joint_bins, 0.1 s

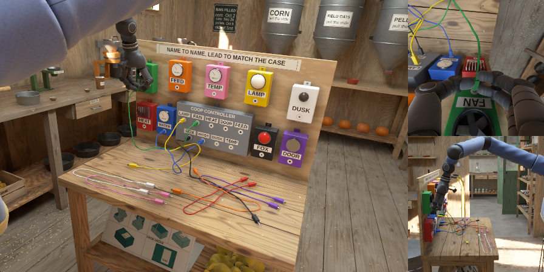R joints 114 5 -107 89 -70 8 75, 838 171 273, 29 6 -96, -16 99 1, 4, tips 0 -14 159, 15 11 161, -15 14 162. Torso joints 721. Base. Camera -6 -683 542, 80 48 -37, 54 -84 8

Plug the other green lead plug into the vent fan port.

128 128 128 127 128 128 127 0 128 128 128 128 128 128 128 128 128 128 128 128 128
